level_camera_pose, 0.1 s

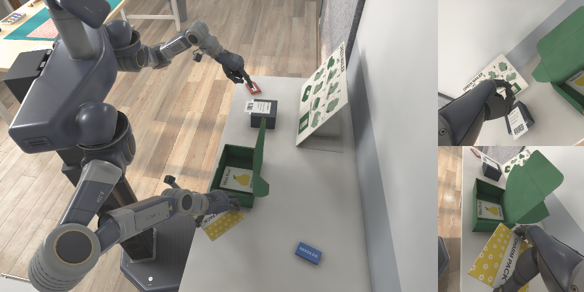R -81 852 480, 0 100 -1, 80 0 60, 96, tips 17 -23 117, 21 115 119, 4 114 122, -12 115 117, -28 103 103. L 8 703 955, 13 99 -4, -94 14 30, 0, tips 32 -77 95, 29 -110 122, 5 -40 64, -10 -38 59, -22 -37 55. Base. Camera 973, -6 74 67, 100 8 0
R480713370500600499580500560096t500500500i500500500m500500500r500500500l500500500 L502676489513599496406514530000t500500500i500500500m500500500r500500500l500500500 B500500500

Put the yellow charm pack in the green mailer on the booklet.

R480712382500600500568500573096t497503500i500491503m500490502r500497501l500502499 Lr500501500l500500501
